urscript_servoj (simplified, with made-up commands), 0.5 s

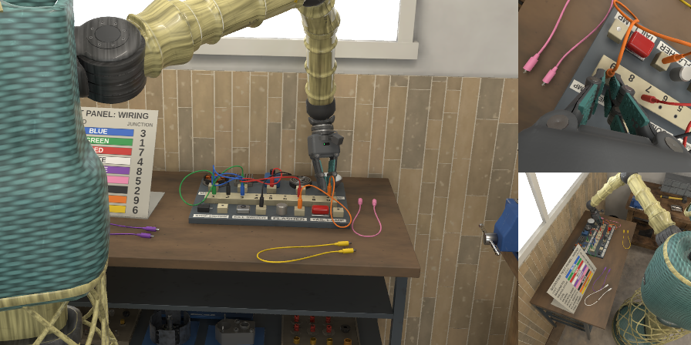R joints 123 57 -4 79 129 60 -14, 524 -781 63, -40 -1 -92, -4 100 0, 11. Torso joints 843. Base. Camera -1227 -275 775, 92 -16 -35, -17 -99 2
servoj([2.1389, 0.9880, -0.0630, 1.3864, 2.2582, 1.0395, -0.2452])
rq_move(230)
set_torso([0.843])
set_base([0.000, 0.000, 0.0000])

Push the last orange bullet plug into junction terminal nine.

servoj([2.1345, 1.0140, -0.0584, 1.3320, 2.3739, 1.0852, -0.1137])
rq_move(255)
set_torso([0.845])
set_base([0.000, 0.000, -0.0006])
